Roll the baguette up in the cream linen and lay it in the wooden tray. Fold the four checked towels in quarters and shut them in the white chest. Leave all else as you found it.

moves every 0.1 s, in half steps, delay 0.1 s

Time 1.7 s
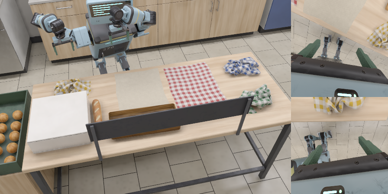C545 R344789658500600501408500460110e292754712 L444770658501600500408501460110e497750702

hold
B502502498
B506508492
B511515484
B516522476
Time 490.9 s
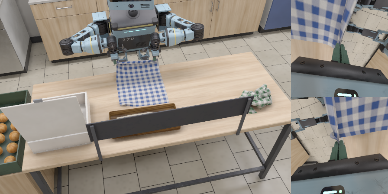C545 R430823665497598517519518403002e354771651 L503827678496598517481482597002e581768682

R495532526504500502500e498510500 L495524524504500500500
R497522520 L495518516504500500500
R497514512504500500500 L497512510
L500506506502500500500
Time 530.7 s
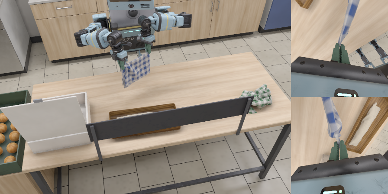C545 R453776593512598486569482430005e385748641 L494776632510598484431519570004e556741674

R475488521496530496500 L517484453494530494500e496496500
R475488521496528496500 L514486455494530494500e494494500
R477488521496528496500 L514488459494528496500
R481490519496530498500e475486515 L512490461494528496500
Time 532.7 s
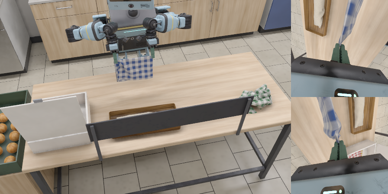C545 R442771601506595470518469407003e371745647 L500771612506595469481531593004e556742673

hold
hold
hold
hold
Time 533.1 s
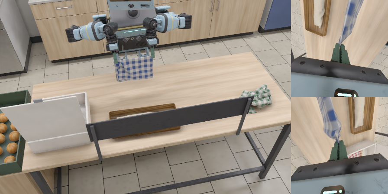C545 R442771601506595470518469407003e371745647 L500771612506595469481531593004e556742673

hold
hold
hold
B500499500
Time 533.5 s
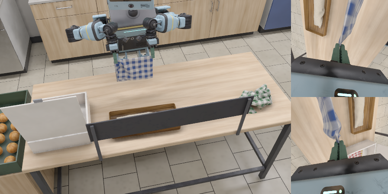C545 R442771601506595470518469407003e371745647 L500771612506595469481531593004e556742673

B501497500
B503494500
B504491500
B504488500
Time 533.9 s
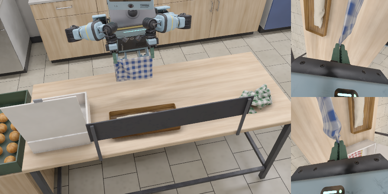C545 R441771601506595470519469407003e370745647 L499771612506595469481531593004e555742673

B505485500
B506483500
B507481500
B508479500
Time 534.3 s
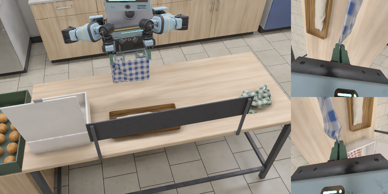C545 R436771597506595470518469407003e365745643 L493771608506595469481531593004e550742669

B509477500
B510474500
B510472500
B511470499
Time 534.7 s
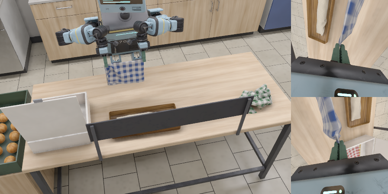C545 R428771592506595470519469407003e356745638 L485771603506595469481531593004e541742663

B512469499
B513467500
B513466500
B513465500
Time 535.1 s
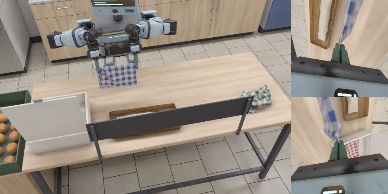C545 R414771584506595470518469407003e343745630 L471771595506595469481531593004e528742655

B514463500
B514462500
B514462500
B515461500
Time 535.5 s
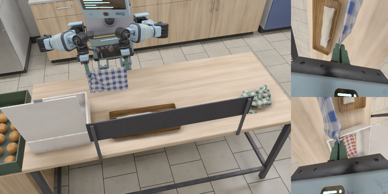C545 R402771576506595470518469407003e329745621 L459771587506595469481531593004e514742646

B515460500
B515460499
B515460499
B515461500
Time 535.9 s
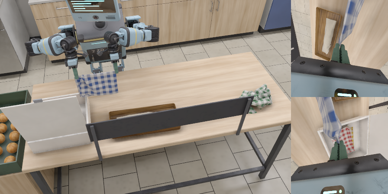C545 R384771565506595470518469407003e313745611 L441771576506595469481531593004e498742637

B515460500
B514461500
B514462500
B514462500
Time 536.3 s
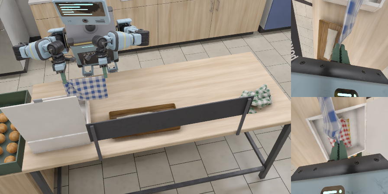C545 R368771555506595470518469407003e297745601 L425771566506595469482531593004e482742627

B514463500
B513465500
B513466499
B512468499
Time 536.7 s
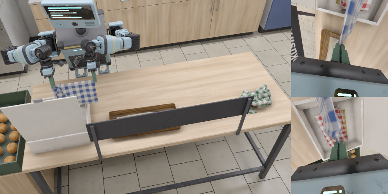C545 R353771546506595470518469407003e283745592 L410771557506595469482531593004e468742618

B512470500
B511471500
B510472500
B509474500
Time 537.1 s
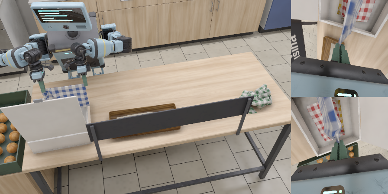C545 R341771538506595470518469407003e270745585 L398771549506595469482531593004e455742610

B509477500
B508480500
B507482500
B506485500
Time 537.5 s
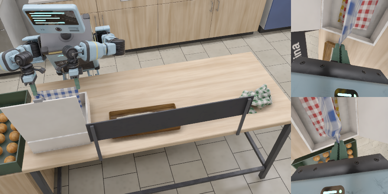C545 R331771532506595470518469407003e261745579 L389771543506595469482531593004e446742604

B505487500
B503489500
B503492500
B502495500
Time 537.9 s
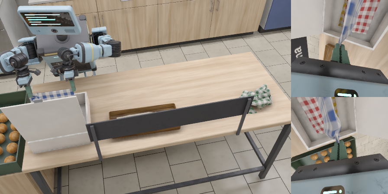C545 R326771529506595470518469407003e255745576 L383771540506595469482531593004e440742601

hold
hold
hold
hold
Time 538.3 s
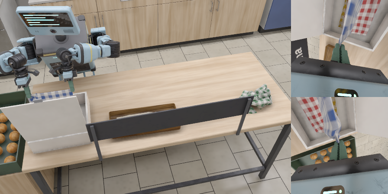C545 R325771528506595470518469407003e254745575 L382771539506595469482531593004e439742600

hold
L500500500
R500500500
hold
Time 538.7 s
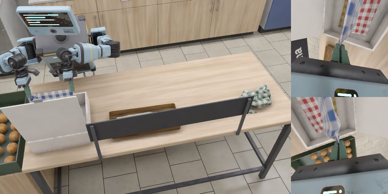C545 R325771528506595470518469407003e254745575 L382771539506595469482531593004e439742600

hold
hold
hold
hold
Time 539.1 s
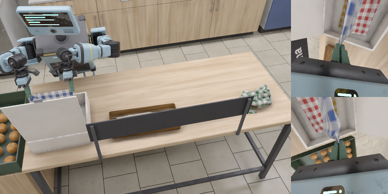C545 R325771528506595470518469407003e254745575 L382771539506595469482531593004e439742600

hold
hold
hold
hold
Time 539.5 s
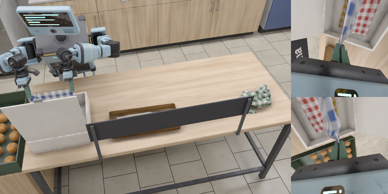C545 R325771528506595470518469407003e254745575 L382771539506595469482531593004e439742600

R503504488498500500500 L503506488496500500500
R505512474494500500500 L505514474494500498500
R508522460492500498500 L510526460494500498500
R509526448492500498500 L513532451492500498500
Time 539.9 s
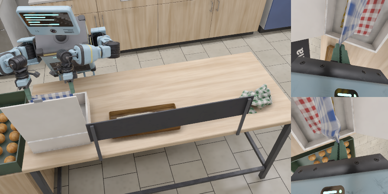C545 R326772526506595468518467407003e255745574 L383772537506594467482533592004e439743600

R511528445492500500500 L513534447492500498500
R511530449492500500500 L513536449494500498500
R508530454492500500500 L510536455494500500500
R506530458e512510493 L508536460
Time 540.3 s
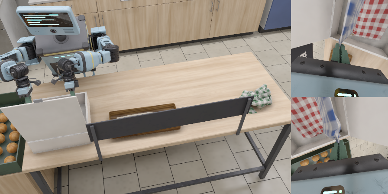C545 R328778515507593463518462409003e258749572 L385780526508593463482538591004e437748597

R506530462496502500500 L510534462496500498500
R506530464496500498500 L510536464496500498500e492514494
R506532466496500500500 L508536468496500500500
R504530470496500500500 L506534470496500500500
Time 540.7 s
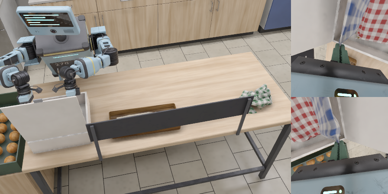C545 R330786506508591460518460410003e261752570 L387788517508591460483541590004e435753595

R503526474 L507532474
R503528476 L507530476
R503526478 L507528478
R501526480 L505526482
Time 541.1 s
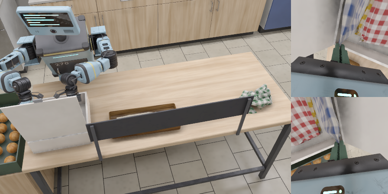C545 R331792500508591459518458411003e264756568 L388795511508591459483542589004e434757593

R501524486 L505522486
R501518490 L503518490
R498512498 L502514498
R498510506 L502510506
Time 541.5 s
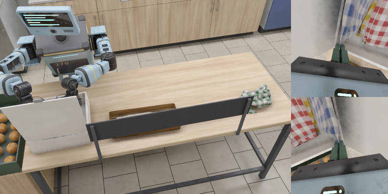C545 R332797497508591459518458411003e265759567 L388800508508591459483542589004e432760592

R497508512 L501506512
R495504516 L499504516
R493502520500502500500 L497502520
R493502524e482490507 L497502524
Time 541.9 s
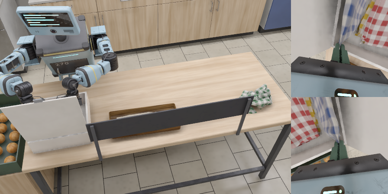C545 R331798500508591459518458411003e264759567 L388801511508591458483542589004e434760593

R492500530502500500500e482490507 L496502530502498500500
R492500534 L494502536
R490502536 L494500538504500500500e518490509
R492500536502500502500 L494498536
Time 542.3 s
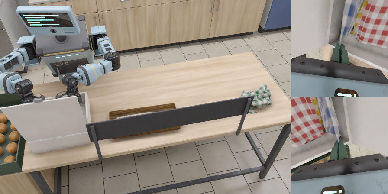C545 R330799506508591460518459411003e259759569 L387802518508591459482542589004e438760594

R492502536504502502500 L494502534
R494504534 L496506532504500498500
R492508532504500500500 L496508532
R492510530 L494510532504500500500
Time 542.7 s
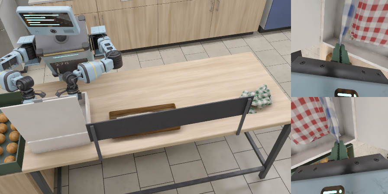C545 R328800514507592461518460410003e255758570 L385803525508592461483540590004e441759595

R494512530504500500500 L494514532
R494514532 L496516530504498500500
R492516532504500500500 L496518530504500500500
R492518530504500502500 L494518530504500500500
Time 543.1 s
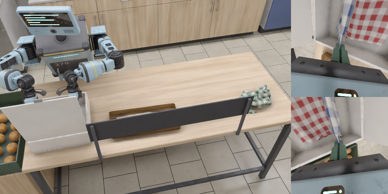C545 R327803520508593463518462409003e252760571 L384806531507593463482538591004e444760596

R492522530 L494522532504500500500
R492526530504500500500 L494526532504500500500
R494528530504500500500e488504505 L494528530
R494528530 L496526528504500500500
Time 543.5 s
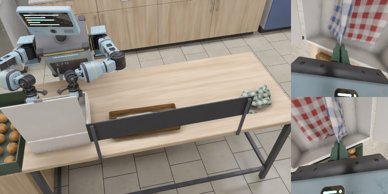C545 R326807526507594465518465408003e249762572 L383810537507593465482536592004e446762597

R494528530502500500500 L496528528
R492530530504500500500 L494530530e506504502
R492530530 L494530530502500500500e506506502
R494530528 L494528528
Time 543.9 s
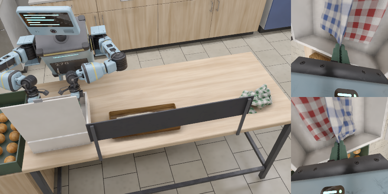C545 R324814533507594467518467408003e246764573 L382817544506594467482534592004e448764598

R495528526502500502500 L497530526
R495526526 L497528524502500500500
R495524524502502500500 L497524524
R495524522502502500500 L497522524
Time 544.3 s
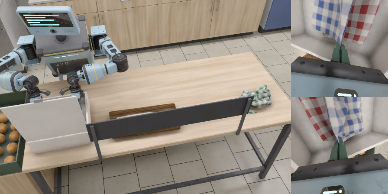C545 R323820539506595468519467407003e244766574 L381823550506594468482533593004e449767598

R495522522 L497520522502500500500
R495518520502500500500 L497520520
R495514516502500500500 L497516516502500500500
R497510510 L497510510
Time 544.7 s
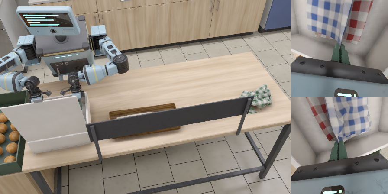C545 R322824543506595469518469407003e242769575 L380827554506595469482532593004e450770598

L500504504502500498500
hold
hold
hold
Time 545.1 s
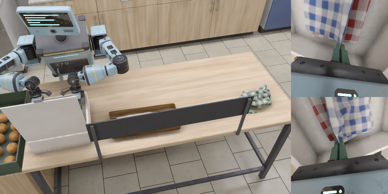C545 R322825544506595469518469407003e242769575 L379828555506595470482531593004e450771598

hold
R498500500500500500516 L500500502500500500515
hold
R500500502
hold
R502500500500500500518 L500500500500500500519
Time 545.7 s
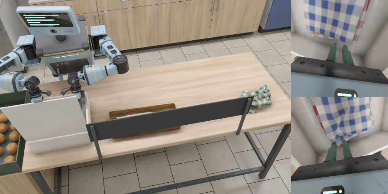C545 R322825544506595469518469407019e242769575 L379828555506595470482531593019e450771598

R500502500 L500502500
hold
hold
R500500502500500500519 L500500502500500500519
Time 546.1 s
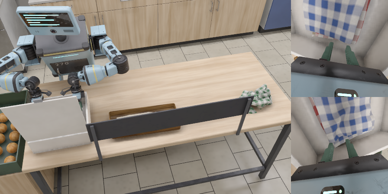C545 R322826544506595469518469407037e242769575 L379829555506595470482531593038e450771598

hold
R500496502 L500496502
R498490504502500500500 L500490504
R498482504e500486502 L500482504502500502500
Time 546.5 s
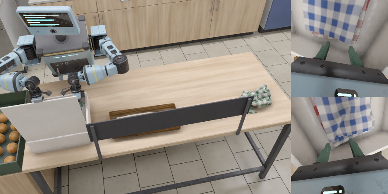C545 R322825545506595469518469407056e242769575 L379828556506595470482531593057e450771598

R498472504502500502500e498480502 L500474504
R498464504e498478502 L502466504502500500500
R498462504 L502460504
R496454500502500500500 L502452502502500500500
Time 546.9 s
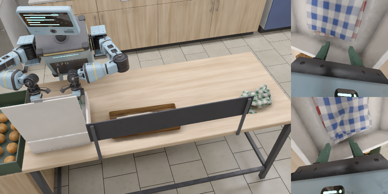C545 R322820546505596471518470406056e242766576 L380823557506596471482530594057e450768599

R496448500 L504444500e500464504
R496438496502500500500 L506432498502500500500
R496428496502500500500 L506420498
R496426496502500500500 L504416496502500500500
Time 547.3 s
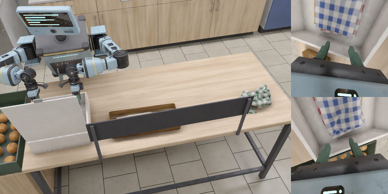C545 R321808545505596472518471406056e241761577 L380810557506596472482529594057e451761600

R496426494502500500500 L504416496502500500500
R496440494502500500500e508468504 L504432496504500500500
R498458496502500500500 L504452498
R498474498 L502472498
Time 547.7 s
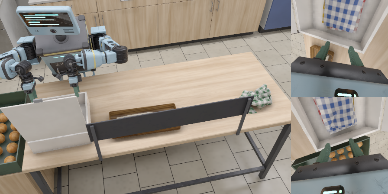C545 R320793544505596474518473405056e242754578 L382793556505596474482527595057e450753601

R500488500502500500500 L500488498
hold
hold
hold
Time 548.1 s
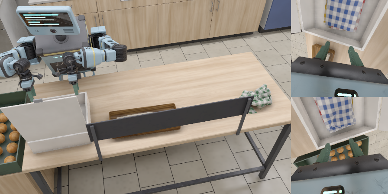C545 R320789544505597475518474405056e243753578 L382789556505597474482526595057e449751601

hold
B500501500
B500503500
B500504500
B500505500
B500506500
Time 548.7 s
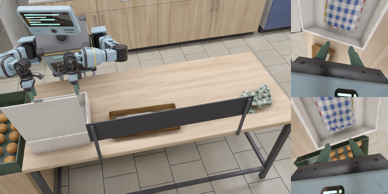C545 R321789544505597475518474405056e244753578 L383789556505597474482526595057e450751602

B499508500
B499509500
R502500500 B500510500
B500511501
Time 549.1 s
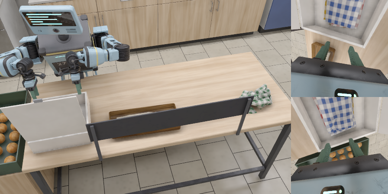C545 R324789545505597475518474405056e247753579 L386789557505597474482526595057e453751602

B499512501
B499514500
B500515500
B500516500
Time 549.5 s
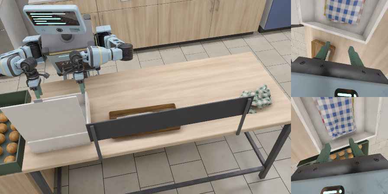C545 R330790546505597475519474405056e252753580 L392789559505597474482526595057e458751604

B499517500
B499519500
B499520501
B499521501
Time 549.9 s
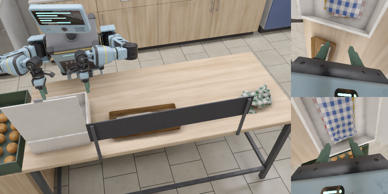C545 R338790548505597475519474405056e260753582 L399789560505597474482526595057e466751606

B499522500
B499523500
B499524501
B499525501
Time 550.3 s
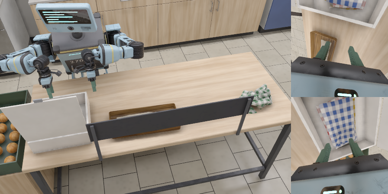C545 R347790550505597475519474405056e269753584 L409789563505597474481526595057e475751608

B499526500
B499527500
B499528501
B499529501
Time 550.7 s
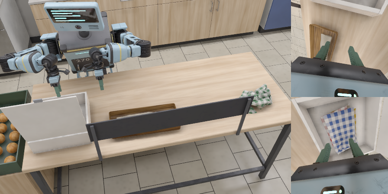C545 R359790553505597475519474405056e280753586 L421789566506597474481526595057e486751611

B499530500
B499531500
B499531501
B499532501
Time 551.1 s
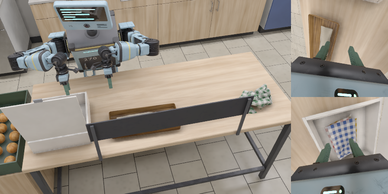C545 R372790556505597475519474405056e293753589 L434789569506597474481526595057e499751614

B498533501
B498533501
B499535500
B499536500
